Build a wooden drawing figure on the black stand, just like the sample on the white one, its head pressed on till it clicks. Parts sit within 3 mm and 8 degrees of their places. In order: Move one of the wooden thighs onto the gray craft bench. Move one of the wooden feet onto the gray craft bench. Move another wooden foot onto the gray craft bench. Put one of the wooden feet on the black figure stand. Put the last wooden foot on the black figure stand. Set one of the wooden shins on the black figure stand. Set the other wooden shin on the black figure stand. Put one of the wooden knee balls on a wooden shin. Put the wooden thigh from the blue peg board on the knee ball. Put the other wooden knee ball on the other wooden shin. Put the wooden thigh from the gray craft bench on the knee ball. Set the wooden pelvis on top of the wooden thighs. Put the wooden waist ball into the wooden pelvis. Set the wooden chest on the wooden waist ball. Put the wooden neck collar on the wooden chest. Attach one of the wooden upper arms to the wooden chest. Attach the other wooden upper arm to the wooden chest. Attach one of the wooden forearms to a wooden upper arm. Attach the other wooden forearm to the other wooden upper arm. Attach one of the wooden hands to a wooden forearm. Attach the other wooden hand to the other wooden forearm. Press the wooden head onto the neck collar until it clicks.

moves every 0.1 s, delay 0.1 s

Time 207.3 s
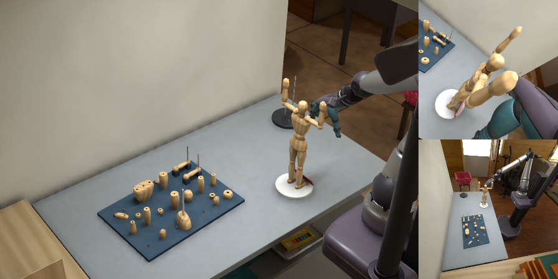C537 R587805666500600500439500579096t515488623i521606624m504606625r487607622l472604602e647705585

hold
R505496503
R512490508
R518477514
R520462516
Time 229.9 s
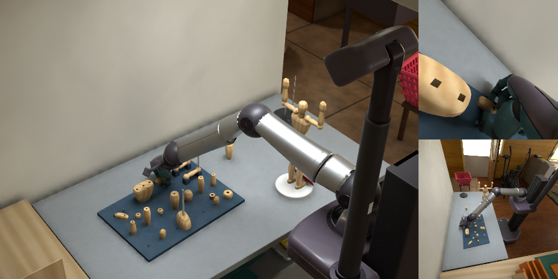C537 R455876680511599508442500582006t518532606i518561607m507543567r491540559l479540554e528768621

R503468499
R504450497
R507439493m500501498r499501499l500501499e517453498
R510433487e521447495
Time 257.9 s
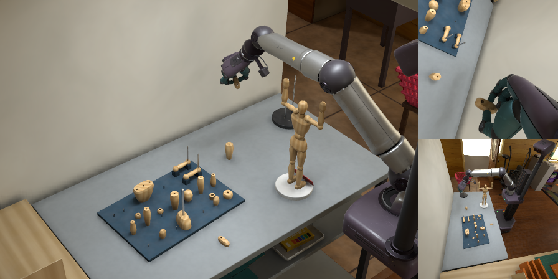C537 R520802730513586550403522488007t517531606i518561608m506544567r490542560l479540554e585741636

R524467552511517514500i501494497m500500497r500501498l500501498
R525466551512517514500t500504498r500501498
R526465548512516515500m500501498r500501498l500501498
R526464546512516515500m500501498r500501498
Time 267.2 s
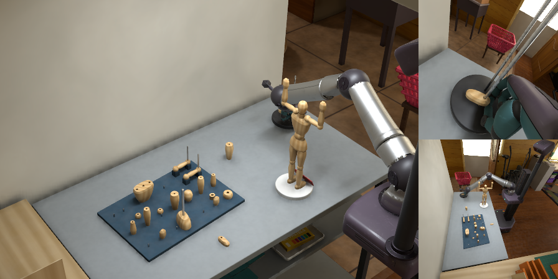C537 R574873767487597520578498562000t518539604i520551606m506545562r490543556l478542551e610777681

R500498500t499488502i497516501m500498508r500498508l501497507
Rt499490502i498511501m500499508r500499507l500499506
Rt500494501m500500506
Rt500497500r500500502
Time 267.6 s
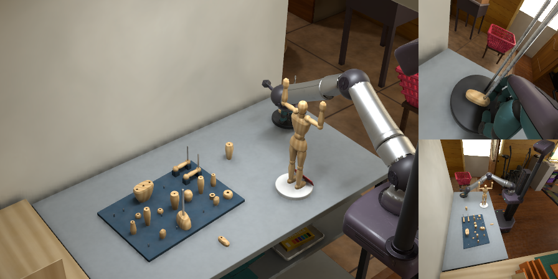C537 R574873767487597520578498562012t517528607i517567607m506543571r490540563l479539558e610777681

Rr500500501
Rr500500501
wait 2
R498497493498503503500t499492500i499508500
R495494488496507506500
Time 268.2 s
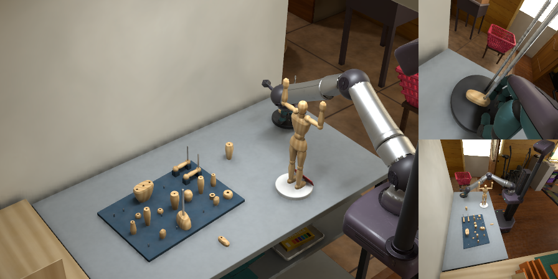C537 R574873767487597520578498562016t517525607i517569608m506544574r490540566l478539559e610777681

R493491485495511509500
R492490486496513510500
R490490489496513510500
R489491491496513511500
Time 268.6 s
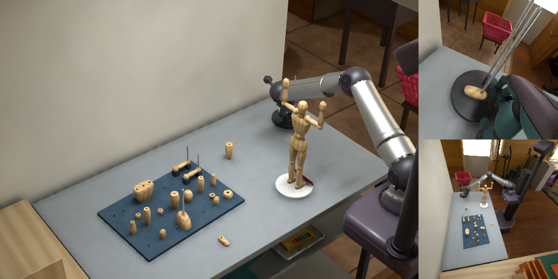C537 R571870763480596517585508552027t516518607i516576608m506544574r490540566l478539559e611774681

R488493495496513511500
R488494498497514511500
R489496501497513511500
R490497503498511510500
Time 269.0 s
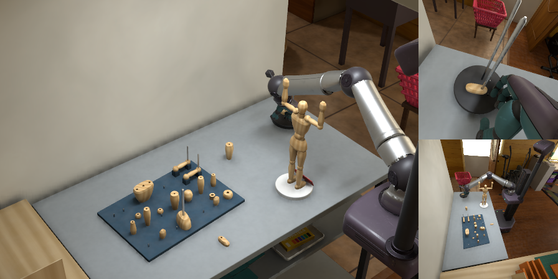C537 R567868762471594517590521538028t516517607i516576608m506544574r490540566l478539559e611774681

R494497503499507507500
hold
hold
hold
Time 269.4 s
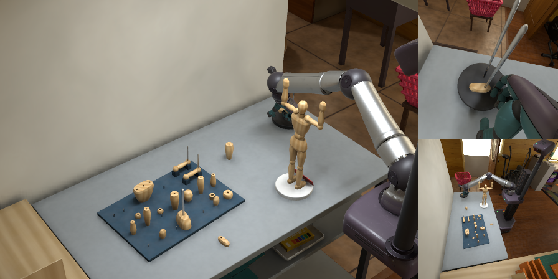C537 R564867763465592519591528530028t516517607i516576608m506544574r490540566l478539559e611776681

hold
R500500501
R499499502
R501499503
R503499504500501500500
R506499504
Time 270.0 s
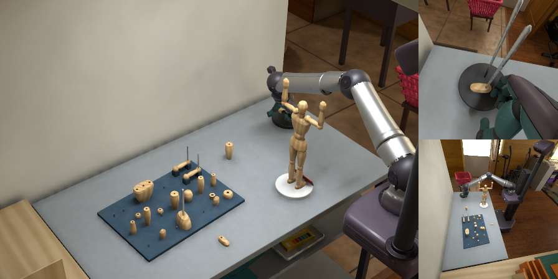C537 R564867763465592519591528531028t516517607i516576608m506544574r490540566l478539559e611777681

R506499504
R505499504
R505499504
R505499505
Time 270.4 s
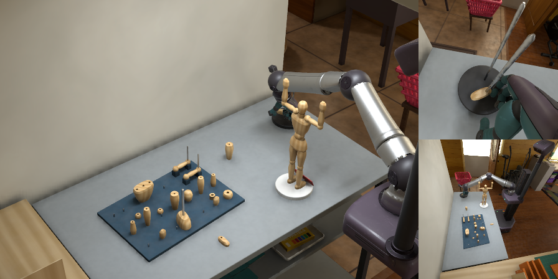C537 R565867765465592519591528530028t516517607i516576608m506544574r490540566l478539559e611778682

R504499505
R504499505
R503499504
R502499504
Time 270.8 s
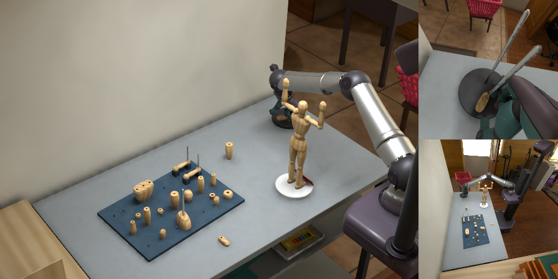C537 R567867767465592519591528530028t516517607i516576608m506544574r490540566l478539559e612779682

R502499505
R501500504
hold
R500499501
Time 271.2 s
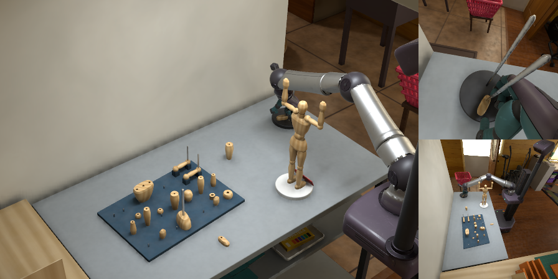C537 R567867768465592519591528530028t516517607i516576608m506544574r490540566l478539559e611780683

hold
hold
hold
R501500498500500499500
R501501497501501498500
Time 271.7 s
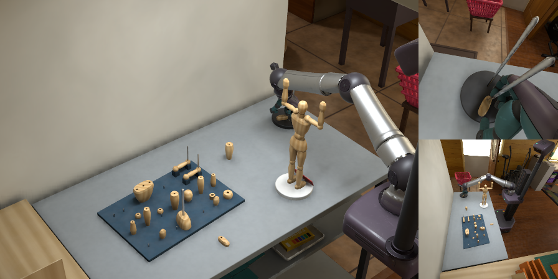C537 R567867769465592519591528530028t516517607i516576608m506544574r490540566l478539559e611781683

R501503496502502497500
R501504495503503496500
R501505495503504495500
R501505495503503496500e494506500
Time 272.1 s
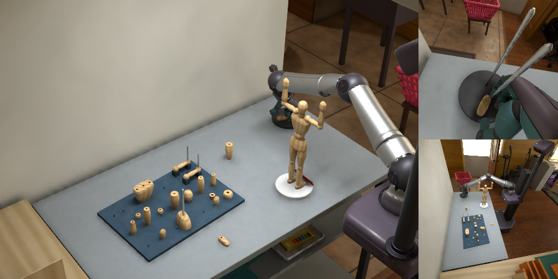C537 R568868768469593522593524528028t516517607i516576608m506544574r490540566l478539559e610781682

R501506496
R501506497
R501506498
R499506499
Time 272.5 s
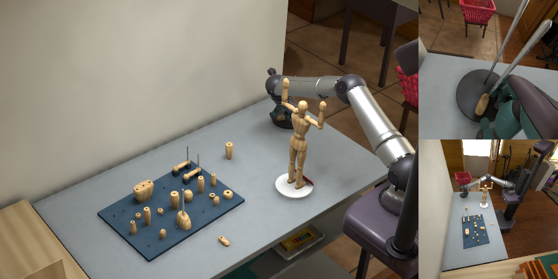C537 R568871767472593524594521527028t516517607i516576608m506544574r490540566l478539559e608782682

R498504500
R499502503
R500500505
R501500506
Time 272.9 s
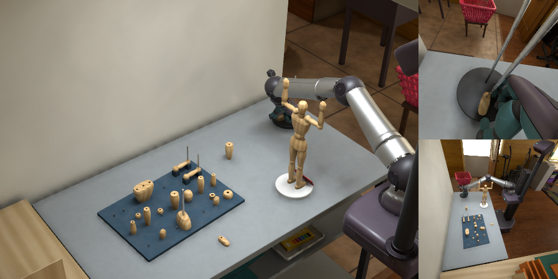C537 R567872768472593524594521527028t516517607i516576608m506544574r490540566l478539559e608784682

R500500505
R499500505
R499499504
R499499502
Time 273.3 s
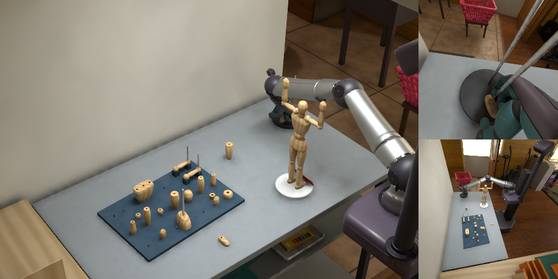C537 R567872770472593524594521527028t516517607i516577608m506544574r490540566l478539559e607786682

hold
hold
Rt500503500
R502500499500501499500t500505500
R504501500501502497500
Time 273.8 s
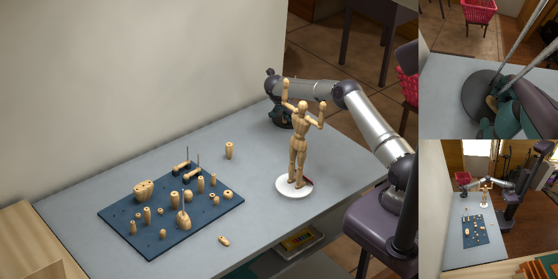C537 R567872770472593524594521527027t516518607i516577608m506544574r490540566l478539559e606787682

R506502500502502496500
R506502499503503495500t500502500
R505501496503503494500
R504502494504503492500t500497500i500499500
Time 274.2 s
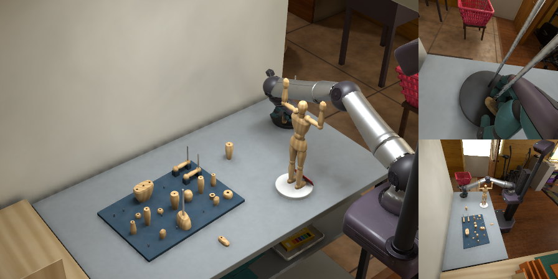C537 R568873770476594526595517525023t516522607i516576608m506544574r490540566l478539559e605788682

R504502493504503491500t500499499i500496499m500500498r500500499
R504502494504503491500t501501500i501495500m499500500r500500501
R505502495503504493500t501504500i501495500
R505501496502504494500i501495500m500500501r500500501
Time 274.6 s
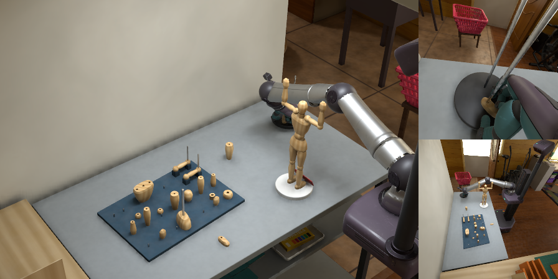C537 R570874769486594531597507522021t516522606i517573607m506544573r490540566l478539559e601789681

R506501497501505496500t500501499i500498499r500500499
R506500497500505497500t500504498i500496498m501500497r500500497l501500498
R503499498499505498500t500507498i501494498
R500500499499504498500t500499501i500500501m500500499r500500499l501500500
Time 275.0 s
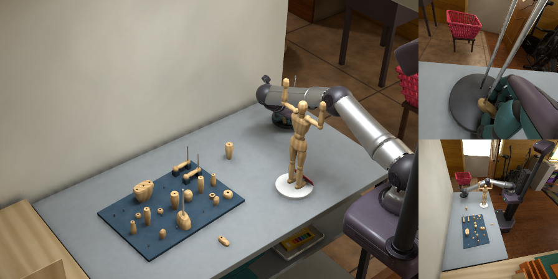C537 R572875768493594533599501517015t517526606i517568606m506544574r490540565l479539559e599792680

R498500500499503499500t500498501i500501501m500500502r500500502l500500502
R499500500500502500500t500497502i499503502
Rt500498501m500500502
R500500500
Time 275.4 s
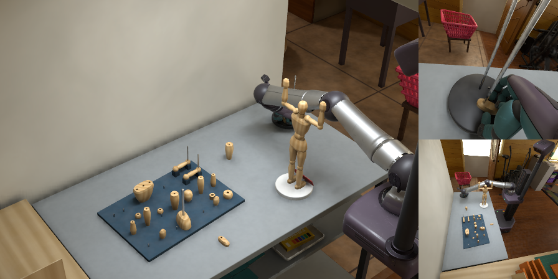C537 R572875768496595532599500513014t517526606i517567607m507543573r490540566l479539559e597796679

Rm499500502
hold
hold
Rm500500502
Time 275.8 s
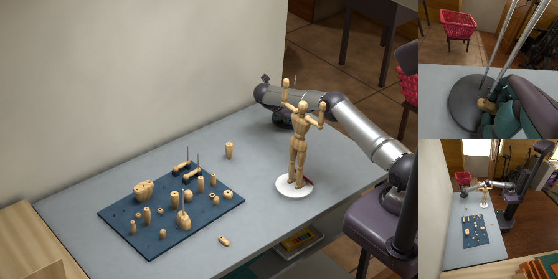C537 R571874768496595532599500513016t517525607i517568608m506543574r490540566l479539559e597796679

hold
Rm500501502
Rm500501502
hold
Rt501505500i501495500m500500501
hold
Ri500495500
Rt500502500i501495500
Ri501495500m500500501
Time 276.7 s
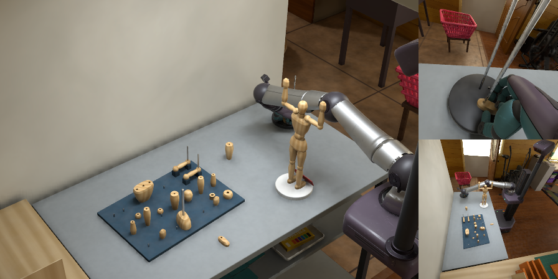C537 R571874768496595532599500513009t518530607i518564608m506543574r490540566l479539559e597796679

Rt499498499i500499499
Rt500500499i500498498m500501500r500500499l500500499
Rt500503498i500496497m500500497r500500497l500500497
Ri501495497l501500497
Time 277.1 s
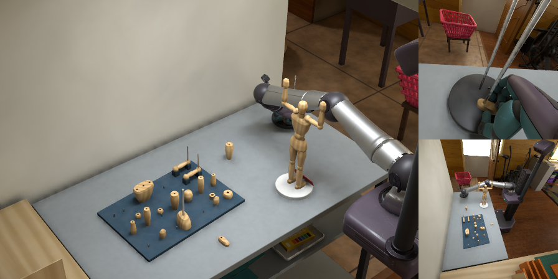C537 R571875768496595532599500513008t517529606i518562608m506544573r490540566l479539559e597796679

Rt500505499i501494498m500500497r500500497
Rt500504499i501494498m500500497r500500497l501501498
Rm500500497l501501498
R500499499m500500497r500500497l500500498
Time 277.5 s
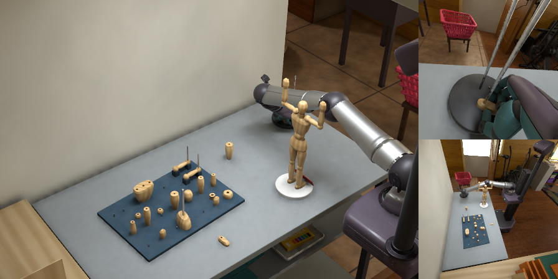C537 R571875768496595532599500513006t518531606i518561608m506543569r490540562l479540555e597796679

R501498499m500500497r500500497l500500498
R501496499
R501494499m500500497r500501498l500501498
R501493500500498500500
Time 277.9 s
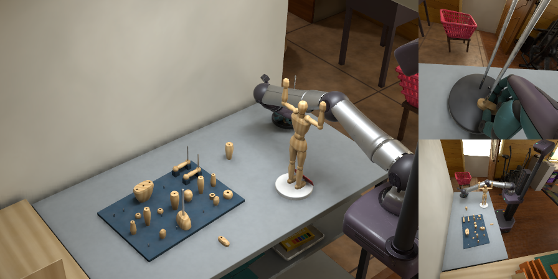C537 R571874768496595532599500513006t518531606i518561608m506543565r490540559l479540553e597796679

R501494500500496500500
R502495500500491500500i501493497m500501499r499501499l500501499
R503496500500486500500
R504497500500481500500
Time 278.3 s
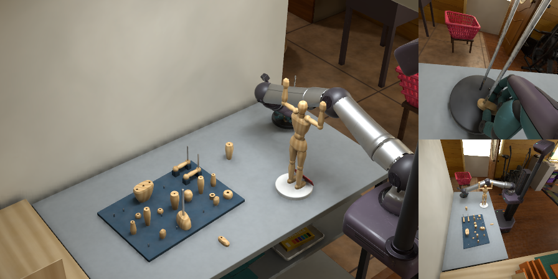C537 R571873768494595532598500519006t517531606i518561608m506544563r490541557l478541552e598793679

R504497500500479500500m500501500r500501499
R504499500500478500500e521473503
R504499500500478500500
R503500500500478501500
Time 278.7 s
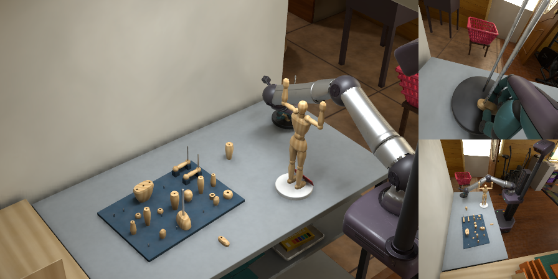C537 R572872768487595530591500541007t517531606i518561608m506545563r490542556l478542551e603782680

R503500500500479500500
R502501500500483500500
R501500499500489500500
hold
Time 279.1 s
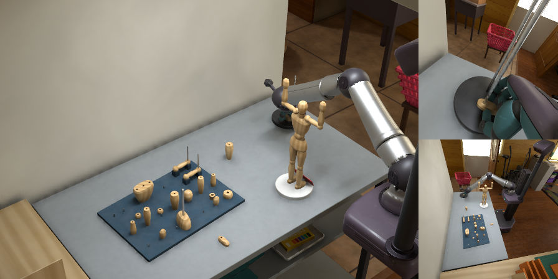C537 R573873768481595526579500561007t518531606i518561608m506545563r490542556l478542551e609775680

R501499499
hold
hold
R501499499500499500500
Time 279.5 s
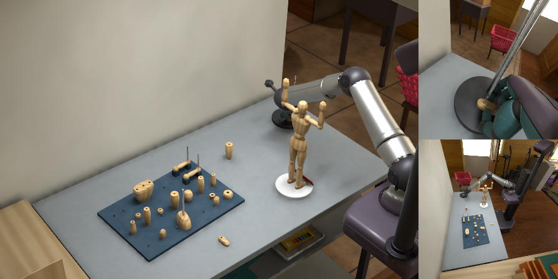C537 R573873768480595525578500563007t518531606i518561608m506545563r490542556l478542551e610774680

R501499500500497500500
R501500500
R501502500500497500500
R501504499
R501506499
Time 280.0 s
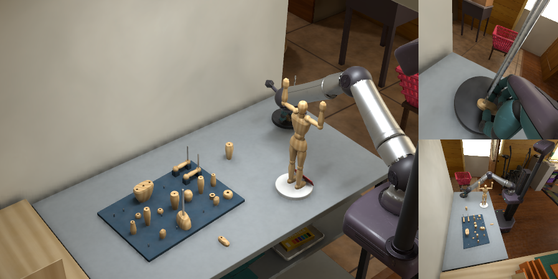C537 R573873768479595525576500565007t518531606i518561608m506545563r490542556l478542551e611774680

R500505499
hold
hold
Rt500502499i501495498
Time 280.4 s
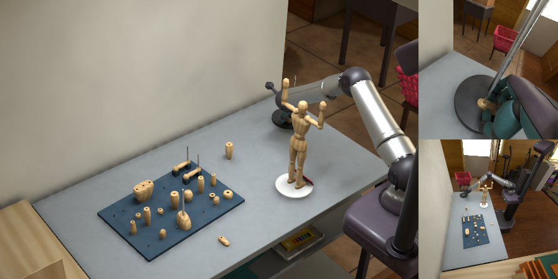C537 R573875768479595524575500566007t518531606i518561608m506545563r490542556l478542551e611775681

Rt500501499i500498499
R500500500t500499500i500501500
Rt500496501i500503500
Rt499494501i499505500
R501499499t499493502i499506500m500499505r500499502l500499501
Rt499494501m500500506r500498506l500498505
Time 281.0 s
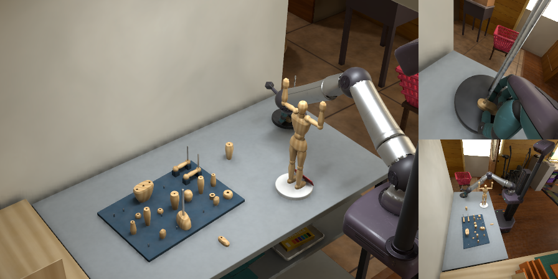C537 R573875769479595524575500566012t518528606i517565608m506545563r490542556l478542551e611775681

Rt499495500i500502500m500500506r500500505l500499504
R500500499m500500505r500500503
Ri500499500m500499505r500500502l500500502
R500497499t500500499i500498499r500499504l501499504
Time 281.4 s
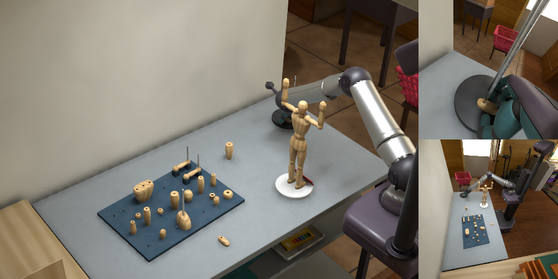C537 R573874768479595524575500566018t517523606i517568608m506544571r490541562l478540555e611774681

R500488499t500503500i500497499m500499500r500500502l501499502
R500475499m500500497r500500499l501500499
R500457499t500503499i500498499m500500497r500500497
R499442498499499500500t500501500i500502500m500500502r500500502l500500502e513469491
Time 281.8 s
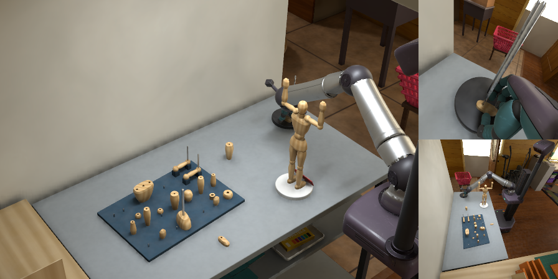C537 R573870768479595524575500566014t517526606i517566607m506544571r490541563l479539557e611773680

R498433496499498499500m500500504r500500502l500500502e515465488
R497429494499498499500r500500502e514465486
R494429490499497499500r500500501l500500501e511465483
R491429487498497499500e508467482
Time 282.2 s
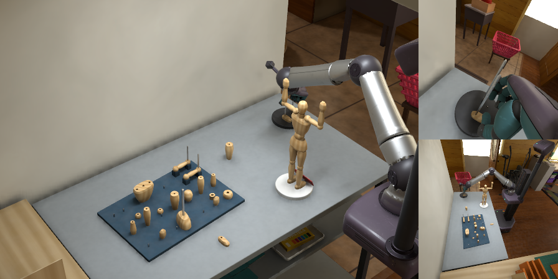C537 R572849767479595523574500567015t517526606i517568607m506544574r490540565l479539559e615761676

R488431483498497499500e506469481
R486433479498498499500e503472480
R482436474499498499500e501473479
R479439469499498498500e498475478
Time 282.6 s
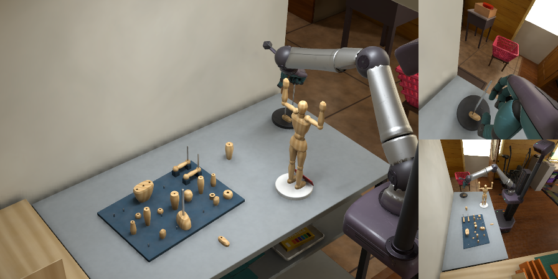C537 R567826762480596521572500569015t517526606i517568607m506544574r490540566l478539559e618750669

R474445463499497498500
R471451458498497498500
R468459452498497499500
R466466448498497499500
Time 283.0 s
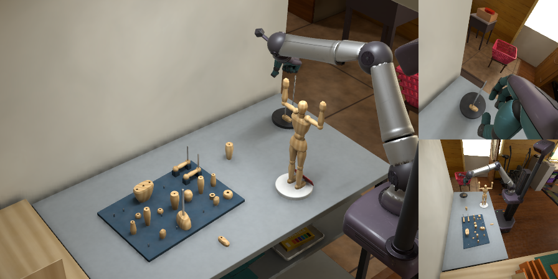C537 R559808749481596519570500572015t517526606i517568607m506544574r490540566l478539559e617741662

R466475444499497499500e490485478
R465483441499497499500e490488480
R466491439499498499500
R466497438498498499500
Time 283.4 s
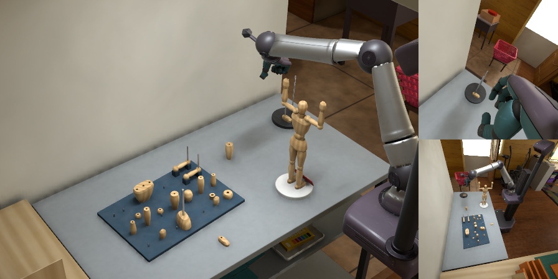C537 R547800731481597517567500574015t517526606i517568607m506544574r490540566l478539559e614736654

R468503437498497498500
R469508437
R471513437499497499500e485498487
R473516437499497499500e484500489
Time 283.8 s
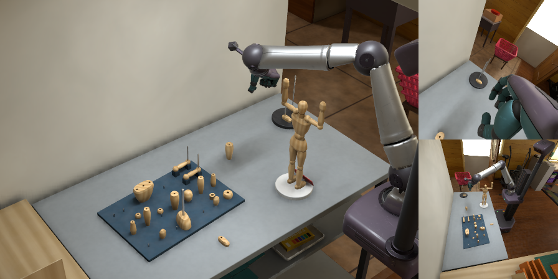C537 R535801710483597515565500576015t517526606i517568607m506544574r490540566l478539559e609733647

R475519438498497499500e483502490
R476522438498497498500e480504490
R478524438e479505490
R479526438499498499500e478507490
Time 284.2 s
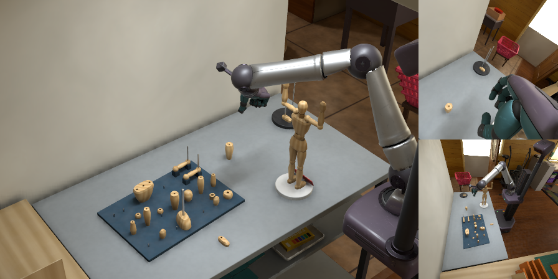C537 R526808690484598513563500578015t517526606i517568607m506544574r490540566l478539559e604733643

R481528439499497499500e477508490
R482530439498497499500e475510490
R484532439498497498500e473512490
R485533439e472513489
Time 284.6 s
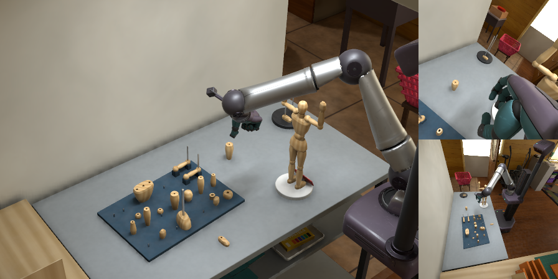C537 R519817669485598512561500580015t517526606i517568607m506544574r490540566l478539559e596735640

R487535440499497499500e471515488
R488535441499497499500e470517487
R489537442499497499500e469520486
R490538442499498498500
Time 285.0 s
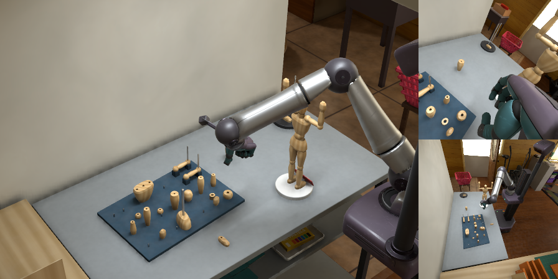C537 R514829649486598510558500581015t517526606i517568607m506544574r490540566l478539559e587740636

R491540443499498499500
R491541443498497499500
R492542445498497499500
R493543447e467532479
